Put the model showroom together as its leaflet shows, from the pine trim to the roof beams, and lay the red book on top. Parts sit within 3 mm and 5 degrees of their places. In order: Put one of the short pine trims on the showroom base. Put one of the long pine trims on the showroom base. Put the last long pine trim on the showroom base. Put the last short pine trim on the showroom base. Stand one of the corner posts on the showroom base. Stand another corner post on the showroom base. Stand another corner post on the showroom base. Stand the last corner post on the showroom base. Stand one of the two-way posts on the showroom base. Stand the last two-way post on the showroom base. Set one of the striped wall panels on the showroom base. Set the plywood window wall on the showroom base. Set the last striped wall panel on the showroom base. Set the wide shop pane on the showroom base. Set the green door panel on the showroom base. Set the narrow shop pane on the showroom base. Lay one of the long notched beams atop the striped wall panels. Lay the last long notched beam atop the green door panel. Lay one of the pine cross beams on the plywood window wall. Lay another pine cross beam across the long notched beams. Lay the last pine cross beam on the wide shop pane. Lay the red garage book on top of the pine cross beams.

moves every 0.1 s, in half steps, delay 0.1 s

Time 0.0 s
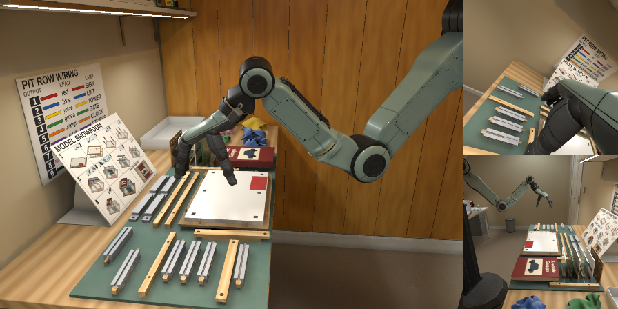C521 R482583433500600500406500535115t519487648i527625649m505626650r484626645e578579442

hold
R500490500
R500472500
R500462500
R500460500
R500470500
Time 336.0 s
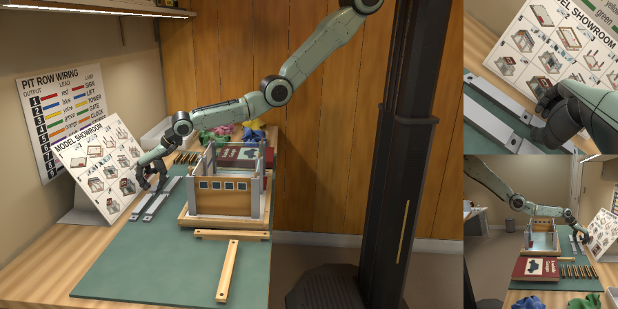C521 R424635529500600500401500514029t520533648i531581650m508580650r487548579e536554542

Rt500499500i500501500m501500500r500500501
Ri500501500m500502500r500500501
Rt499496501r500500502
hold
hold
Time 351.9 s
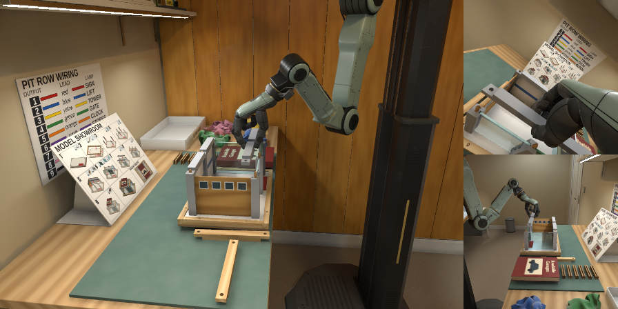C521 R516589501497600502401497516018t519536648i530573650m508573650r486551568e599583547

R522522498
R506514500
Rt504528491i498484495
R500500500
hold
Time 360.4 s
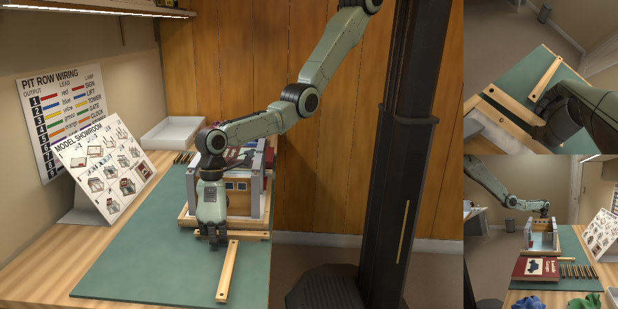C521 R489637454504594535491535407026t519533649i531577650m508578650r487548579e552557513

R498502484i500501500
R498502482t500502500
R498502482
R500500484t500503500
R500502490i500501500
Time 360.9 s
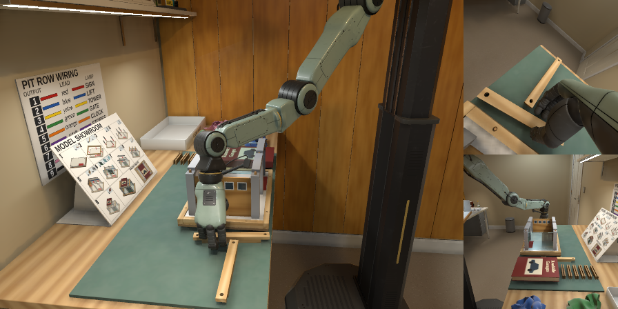C521 R488637450504594535491535407027t519532649i531578650m508578650r487548579e550553509

R500500496t500504500
R500492500t501505499
R500486500498498500500t501503499i500501500m500501500
R496488504488494500500t500497499i500504500m500504499
R492492510476492501500t500494500
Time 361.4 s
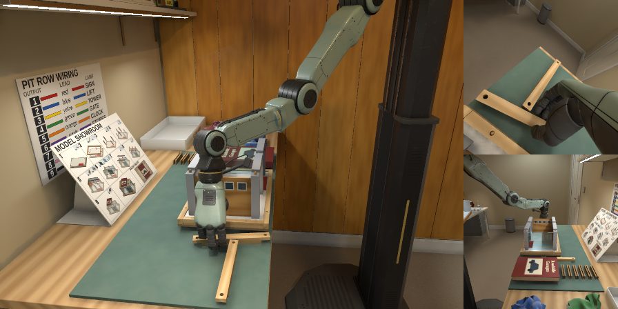C521 R488635448503594533492533406024t520536648i531579650m508579650r487548579e550555511

R490494512470490501500
R490496512468490501500
R490496512468490501500
R490496510470490501500
R494498506482494500500
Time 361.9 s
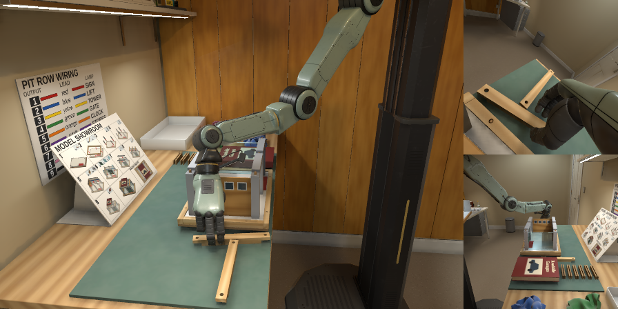C521 R485634450500600505501505400033t519530648i531582650m508582649r487548579e552561522

hold
hold
hold
hold
R500506498
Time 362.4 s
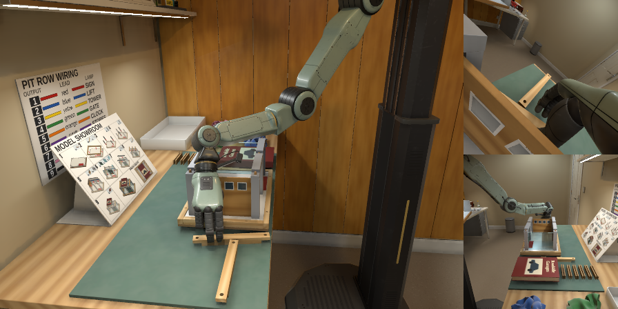C521 R485634450500600500503500400033t519530648i531582650m508582649r487548579e552562523

R502512498
R502514498
R500516498
R500516500
R500512500
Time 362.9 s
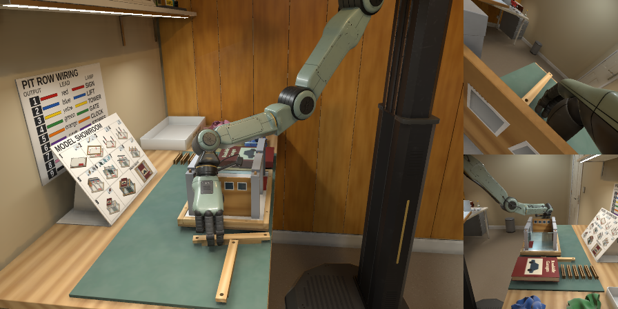C521 R485638450500600500503500400033t519530648i531582650m508582649r487548579e551561522

hold
hold
Rt500502500i500498500m500499500
Rt500505500i500495500m500496500
Ri500495500
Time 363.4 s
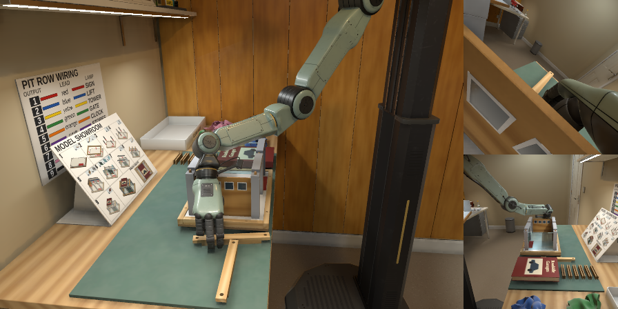C521 R485639450500600500503500400029t520532649i531580650m508581649r487548579e551560522

Rt500504500i500495500m500496500
Rt500504500i500495500m500496500
Ri500494500m500496500
R500498500t500499500i500500499m500496501
R500492500t500505499i499497499m500499500
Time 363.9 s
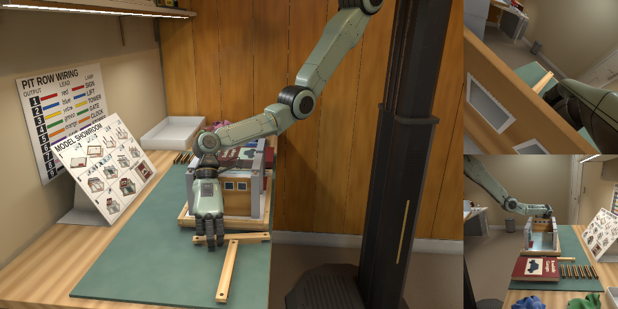C521 R485639450500600500503500400022t520535649i531575650m508576650r487548579e551560522

R500482500t501516495i499493497m500496497r500500497
R500470500t502525492i498488497m500492495r500500496
R500462500t503525491i498487496m499490495
R500462500t503524492m499489496r500500497
R500472500r500500497
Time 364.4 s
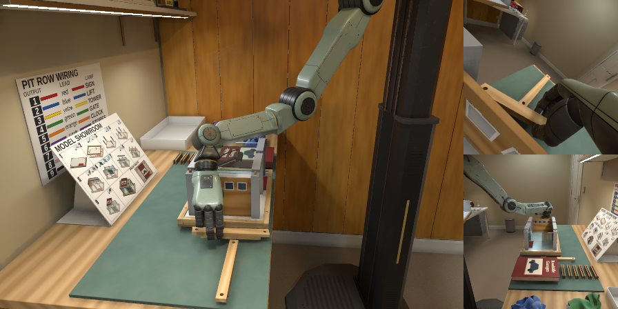C521 R485631450500600500503500400018t519538648i531575650m508576649r487549575e553562523

R500486502r500500497
Rr500501497
Rr500501497
hold
Rr500501497
hold
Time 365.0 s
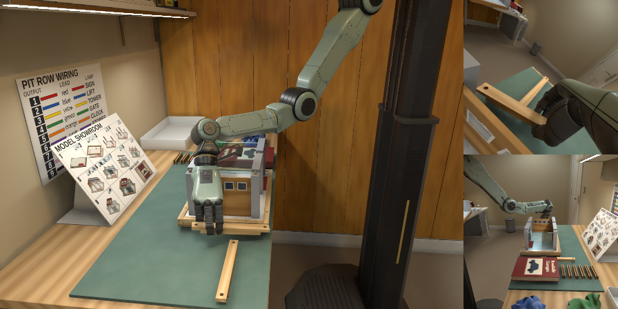C521 R485629450500600500503500400018t519538648i531575650m508575649r487550570e553562523

hold
R500480502r500502499
R498458506
R498434512498502498500
R496416516498504496500
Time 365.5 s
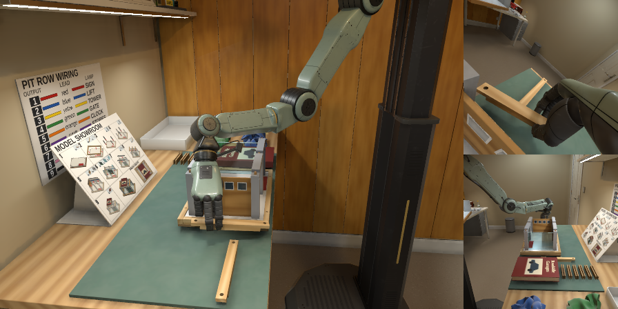C521 R485623451500600500503500400018t519538648i531575650m508575649r486552568e554563524

R494404520500504496500
R494402522500506496500
R493406528500506496500
R491416538498508494500
R485438554498512492500
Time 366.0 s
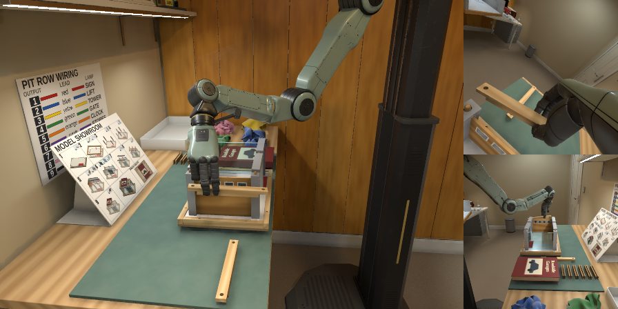C521 R483597457502600498497498400018t519538648i531575650m508575649r486552568e551563527

R484464568498516490500
R484490568498516490500
R485508556498512492500
R493516534498508494500
R496516514
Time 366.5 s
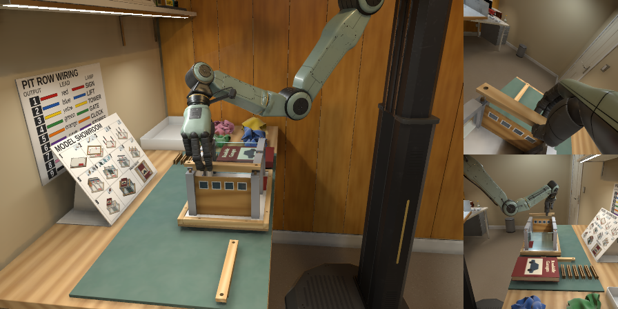C521 R479592474509599494484496401018t519538648i531575650m508575649r486552568e551565535

R498510504
hold
hold
hold
hold
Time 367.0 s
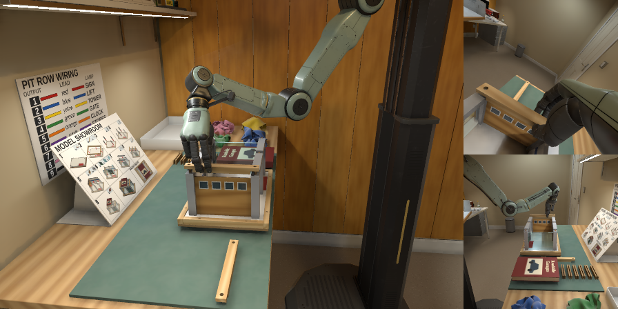C521 R479594475510599494483496401018t519538648i531575650m508575649r486552568e551565535

R502502500
R502504498
R502506500502500498500
R500506500
R500506500500500500500
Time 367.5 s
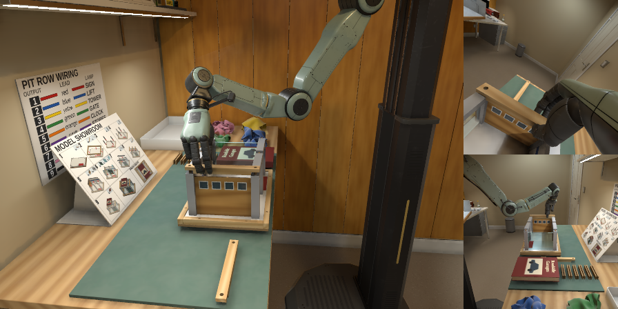C521 R480595474510599495483497401018t519538648i531575650m508575649r486552568e551565535

R500506500
R500506500
R500504500
hold
hold
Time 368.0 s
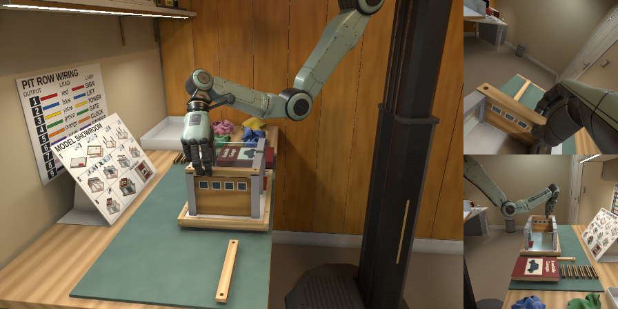C521 R480596474510599495483497401018t519538648i531575650m508575649r486552568e552565535

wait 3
R500504500
R500508502t503518495i499490497m500492497
Rt501506499i500496499m500497499
Rt500499500i500501500m500501500
hold
Ri499501500m500501500
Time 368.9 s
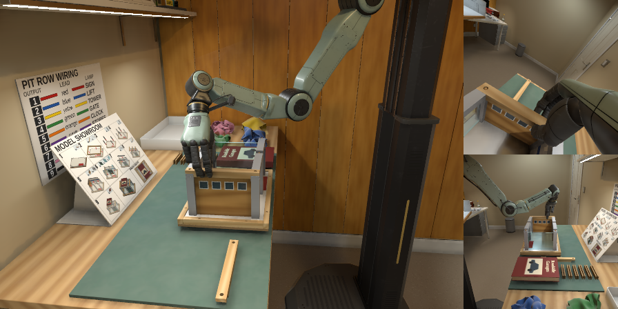C521 R480597475510599495483497401023t519535648i530577650m508577649r486552568e552565535

Rt500500499i500501500m500501500
Rt500498500i500503500m500503500
Rt500493500i500508500m500507500r500498503
Ri500506499r500497507
Rm500503500r500497508
Ri500501500r500499507
Rr500499505
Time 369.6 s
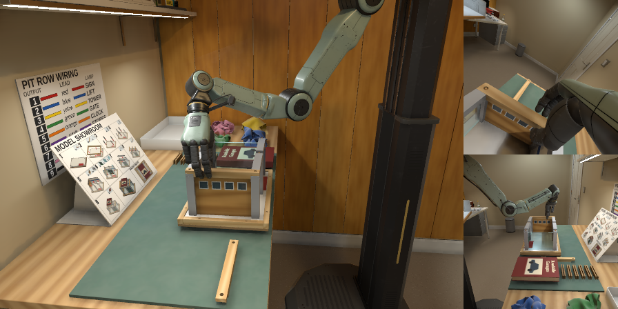C521 R480597475510599495483497401036t519529648i531583649m508584649r487549575e552565535

R500498500
R500490498500502500500r500500502
R502478496500504500500t500501501i500498500
R504468488500510502500t500502500
R507462476500518502500t501506499i500496499m500497499r500500498
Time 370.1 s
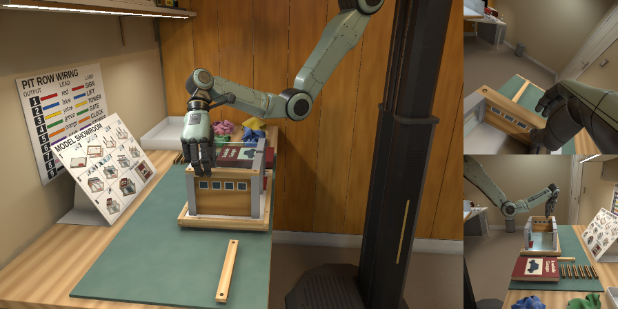C521 R480594474510599495481497402036t519529649i531583650m508584649r487549579e552565535

R511462466502526500500t500501500i500499500m500500501r500500501
R511468460502532500500m500499500r500500501
R511480456502534500500m500500501
R513490454504536500500i500501500
R513494456504536502500
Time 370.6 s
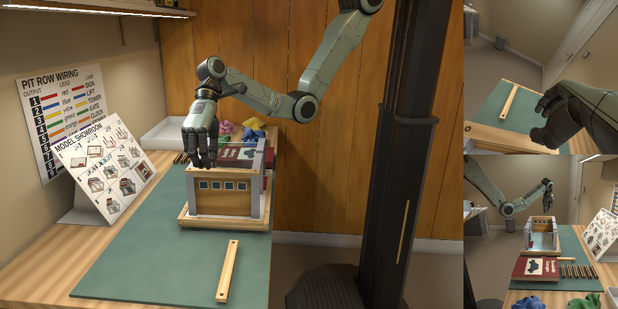C521 R482586464508600494454498411033t519530649i531582650m508582650r487549580e558567529

R513498456502536502500
R513500456502536502500
R513500454502536502500
R511500454502536502500
R511500454504536502500
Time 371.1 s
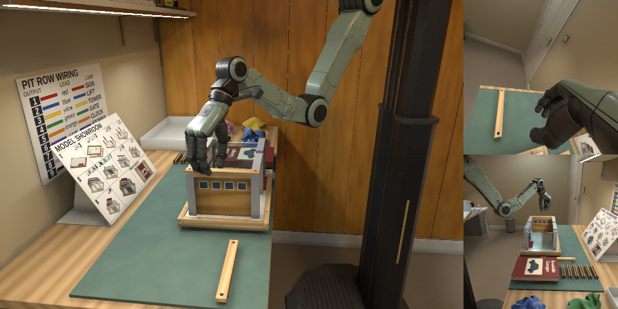C521 R486586451505600494426500432033t519530649i531582650m508582650r487549580e564568522

R513500454504534502500
R513504454502534502500
R513518456502536502500
R513532456504536502500
R513552454504536502500
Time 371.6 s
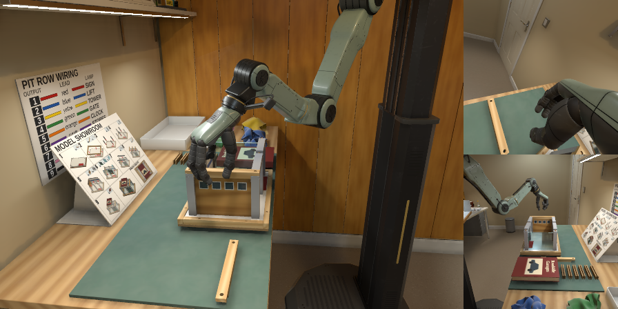C521 R489588439503600496408501461033t519530649i531582650m508582650r487549580e568566512

R513570454502536502500
R513584456502534502500
R511588458502534502500
R511584464502530502500
R509576468502526502500
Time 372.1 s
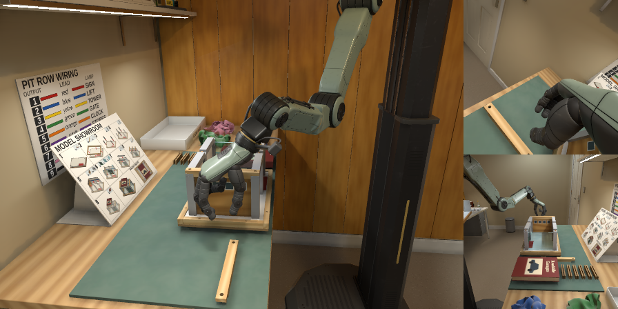C521 R492609426501600499400501494033t519530649i531582650m508582650r487549580e571562502

R507570472502522500500
R506564478500518500500
R504560484500514502500
R504548488500510502500
R504532494
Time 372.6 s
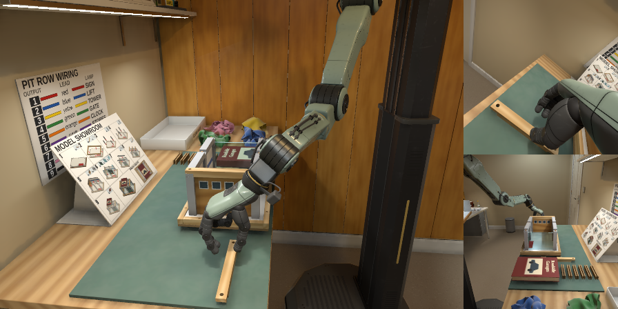C521 R494627420500600500401500512033t519530649i531582650m508582650r487549580e569552492

R502518498500502500500
hold
hold
R498506502
R498514502
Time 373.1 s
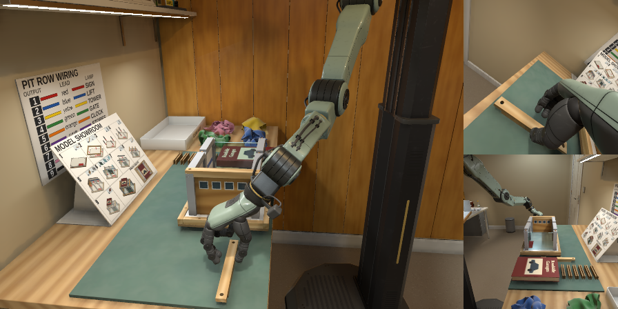C521 R494631419500600500401500514033t519530649i531582650m508582650r487549580e568551490

R500518502
R500518502
R498520500
R498520500
R500518502
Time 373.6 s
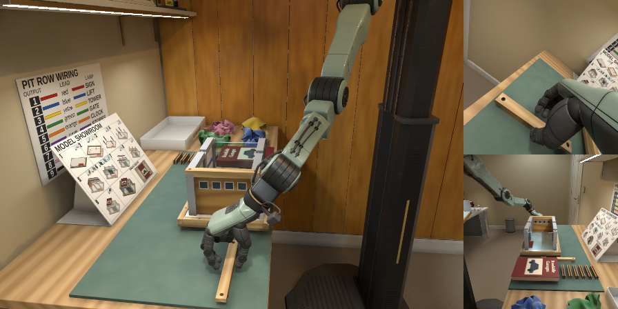C521 R494636419500600500401500514033t519530649i531582650m508582650r487549580e566547488

R500512500
R500506500
hold
hold
Rt500504500i500497500m500496500
Rt500506500i500495500m500494500
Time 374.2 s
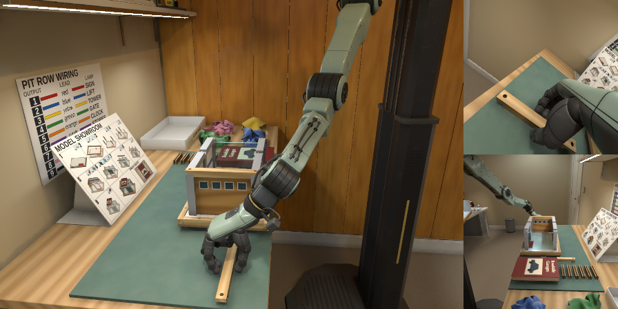C521 R494638420500600500401500514033t519530649i531582650m508582650r487549580e566546486

Ri500495500
Rt500505500i500495500m500494500
Rt500504500i500495500m500494500
Rt500499500i500495500m500499500
R500496500t501510497i499496498m500496497r500500499
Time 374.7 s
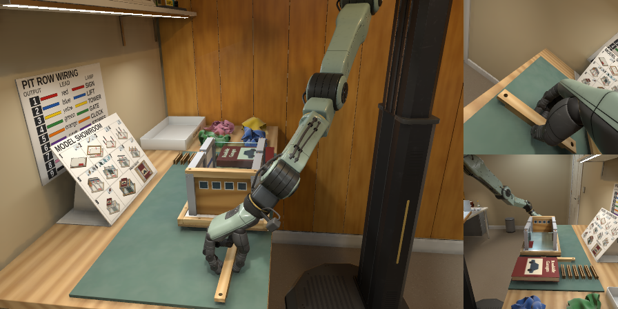C521 R494638420500600500401500514021t519535649i531576650m508575651r487549580e566546487

R500488500t502520494i499493497m499492496r500500496
R500476500t503528490i498490496m499488494
R502466502t502526491m499488495r500500496
R502462502i498488496r500500497
R500466502t502524492r500500497
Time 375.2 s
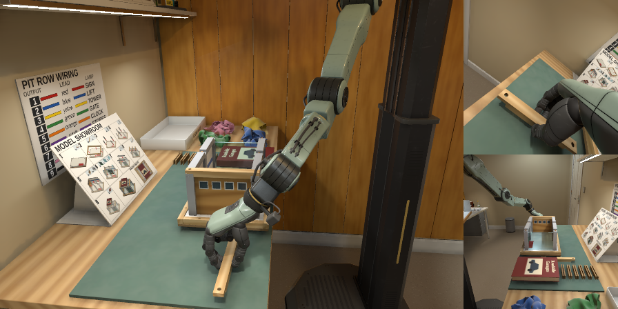C521 R494632420500600500401500514018t520538648i530575650m508575650r487549575e568551491

R498478500r500500497
R500492500r500501497
hold
Rr500501497
hold
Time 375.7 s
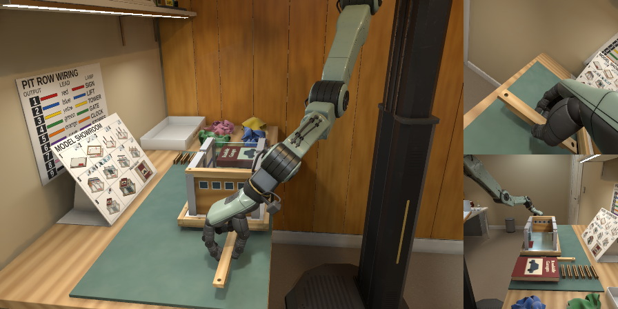C521 R494629420500600500401500514018t520538648i530575650m508575650r487550571e569552491

Rr500501497
hold
hold
R500482508500496500500
R500462516500492500500
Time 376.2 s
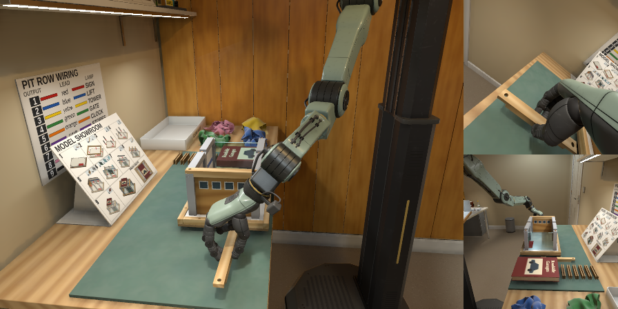C521 R494628420500600500401500513018t520538648i530575650m508575650r487551568e569554493

R501448524500490500500
R501440528500488498500
R501436530500486498500
R501428534500482500500
R501420538502480500500
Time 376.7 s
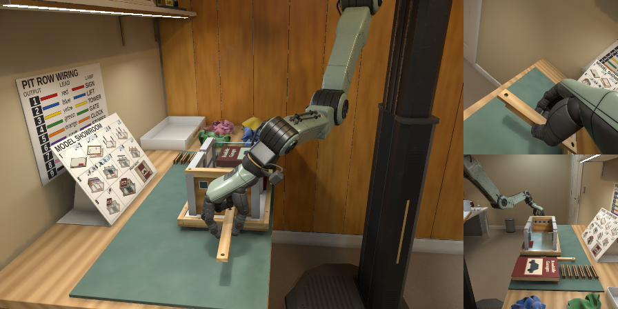C521 R494612427500600499400500502018t520538648i530575650m508575650r487551568e573563503

R501412542502478498500
R501406548500476498500
R501404550500476500500
R501406552502476500500
R501406552502474498500
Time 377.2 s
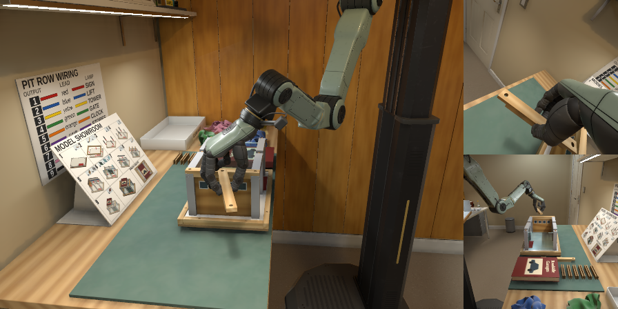C521 R494587439499600499402499480018t520538648i530575650m508575650r487551568e572567511

R499410556500472498500
R499424560500468498500
R501444566502466498500
R502466572502466498500
R502484574500464498500
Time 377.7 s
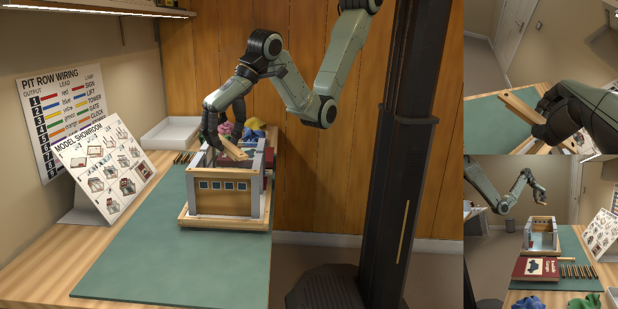C521 R495567456500600499412499453018t520538648i530575650m508575650r487551568e566568519

R500494574500462498500t501524491r500501500
R500500576500462498500
R502512576500462498500
R502522576502462500500
R502538576502464498500
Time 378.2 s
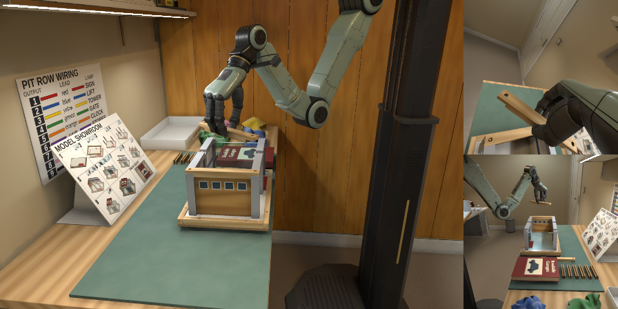C521 R495568477500600499435499424018t519538648i530575650m508575650r486552568e565572533

R500554574500464498500
R500562574500462498500
R502558576500462498500
R502552574500464500500
R502548572500466500500
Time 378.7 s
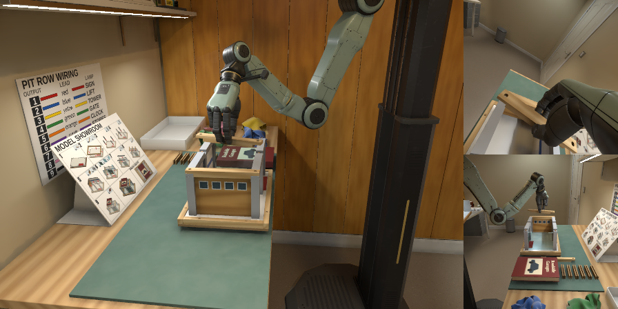C521 R496582497501600499466499406018t519538648i530575650m508575650r486552568e569576546

R501542564500470498500
R501538552502474498500
R501530532502484500500
R500522514500492500500
R502514504
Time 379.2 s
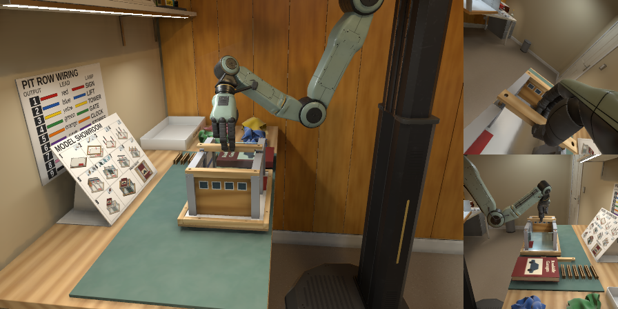C521 R496593511501600499488499401018t519538648i530575650m508575650r486552568e569576550

R502504500502500500500
R500502500
hold
hold
R500504500498502494500
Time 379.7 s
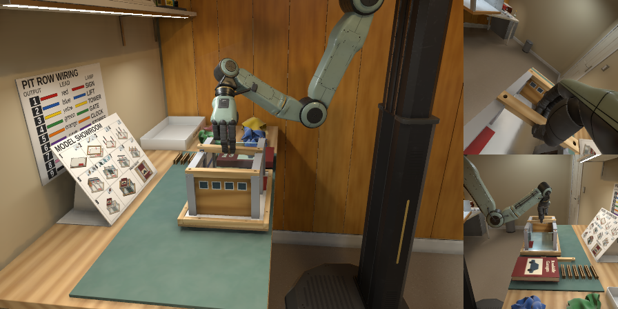C521 R496594511501600499489500401018t519538648i530575650m508575649r486552568e569576550

R500506502496504488500
hold
R500504500500502496500
R500504500
hold
hold
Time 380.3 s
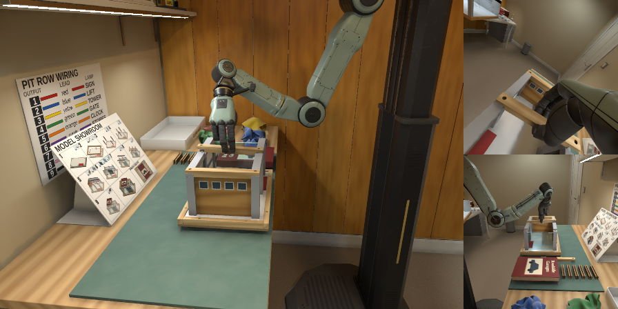C521 R496594511505600497487498401018t518538648i530575650m508575649r486552568e568576551

R500506500500502494500
R500508500500504488500
R500506500500504490500
R500506500
hold
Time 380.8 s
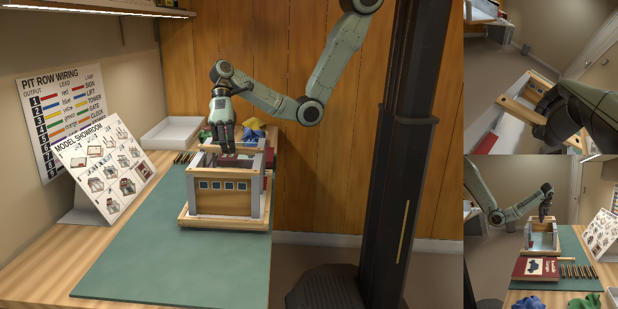C521 R496594511510599497485498401018t518538648i530575649m508575649r486552568e567575551

hold
hold
R500508500500502492500
R500508500500504488500
hold
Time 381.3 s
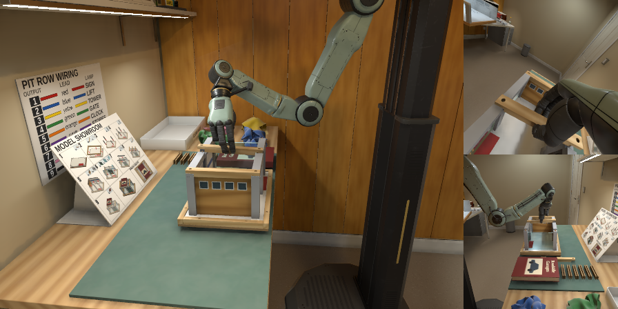C521 R496594511514599496484499401018t518538648i530575649m508575649r486552568e565575551

R500508502502502496500t504524493m500488496
hold
hold
hold
R500508500502504494500
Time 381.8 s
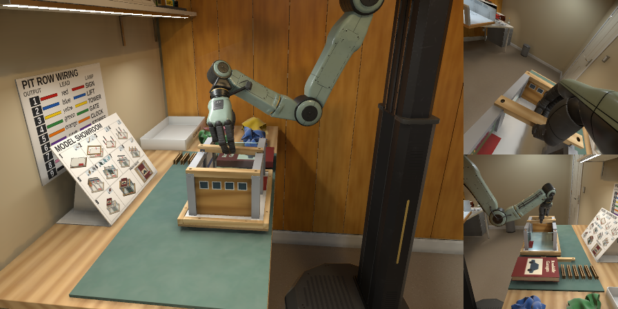C521 R496594511515599497484499401018t518538648i530575649m508575649r486552568e565574551

R500508500502504492500
R502510500502502494500
hold
hold
hold
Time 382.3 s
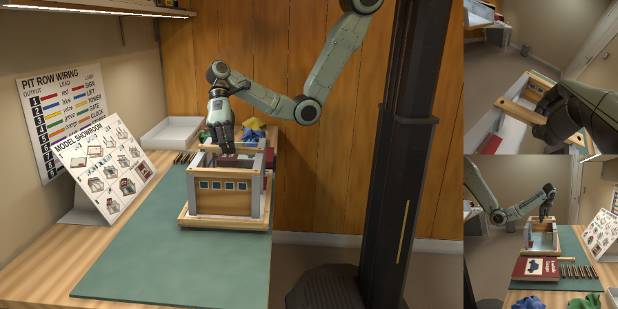C521 R497594511518598497482501402018t518538648i530574649m509575650r486552568e564574551

hold
R500510500502504492500
R500510500502506488500
Rt505524492
hold
hold
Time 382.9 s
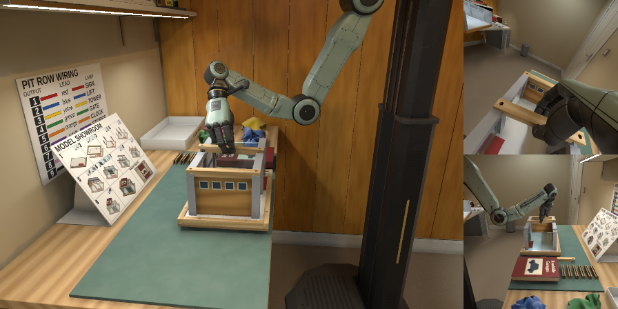C521 R497594511522598497480502402018t518538648i530574649m509575650r486552568e563573550

hold
hold
R502510500500504492500
R502512502500504488500
R500512502
R500510500502502496500t506524492
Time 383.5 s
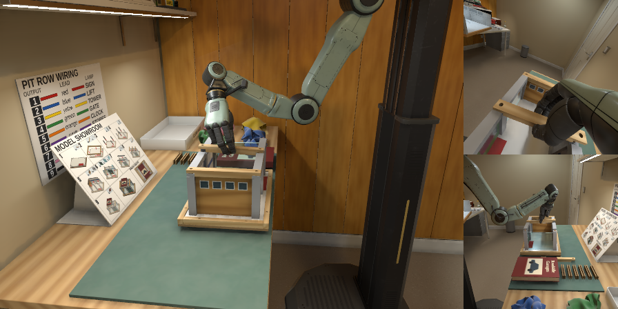C521 R497594511526596497479502402018t518538648i530574649m509576650r486552568e562573551

R502510500
hold
hold
R502512502500504492500
R502512502500506488500
hold
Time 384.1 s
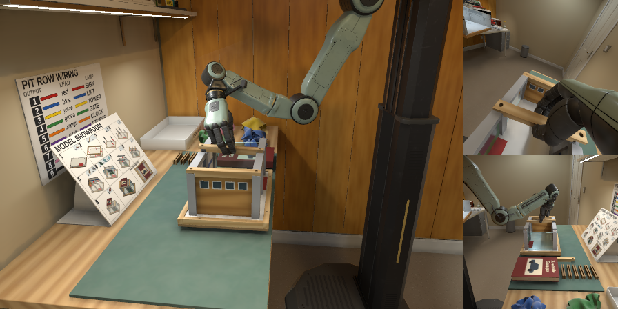C521 R497594511529596496478503402018t518538648i530574649m509576650r486552568e561572551

R502512500500502496500
hold
Rt507525492m498486495
hold
hold
R500506500
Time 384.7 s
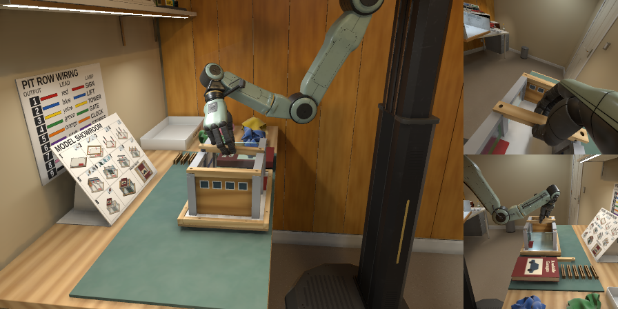C521 R497594511531595496478503403018t518538648i530574649m508576650r486552568e560572551

R500504500
R502508500498504494500
R502508502498504490500m500489495
hold
R500502500500502498500t502525491m500490496
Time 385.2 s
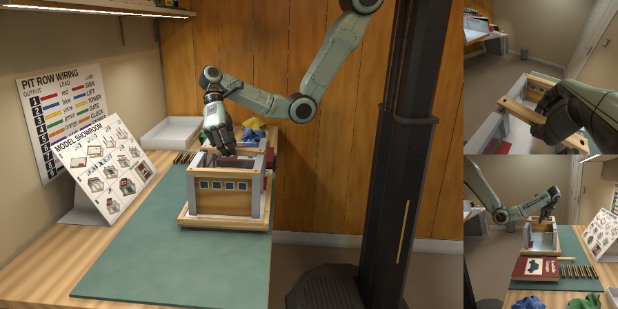C521 R497595512535593495476503403018t522537649i530575649m508574650r486552568e560572551

hold
hold
hold
R500498498
R500496498498500502500t500525491
R500498498498494506500
